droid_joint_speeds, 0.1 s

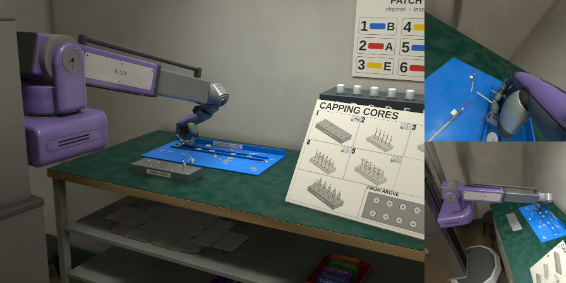R joints 0 75 246 40 -83 -93, 714 123 820, -14 4 -99, 4 100 3, 0, tips 18 37 104, 19 57 104, 7 33 76, -8 29 69, -17 31 61. Torso joints 703. Base. Camera -752 -1071 1341, 78 57 -26, 59 -81 0

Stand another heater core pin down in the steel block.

[0.01, 0.03, -0.015, 0.00, 0.00, 0.05, 1.00, 0.000, 0.000, 0.000, 0.000, 0.000, 0.000, 0.000, 0.000, 0.000, 0.000, 0.000, 0.000, 0.000, 0.000, 0.000, 0.000, 0.000, 0.000, 0.00]
